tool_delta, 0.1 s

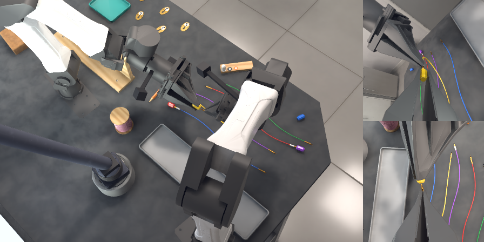R -25 939 501, -47 85 24, 46 0 89, 2. L -59 937 517, 82 33 -47, -47 85 -23, 11. Camera 1073, -8 89 45, 100 9 0

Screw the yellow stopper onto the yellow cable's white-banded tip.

R500500500500500500498 L500500502500500500498
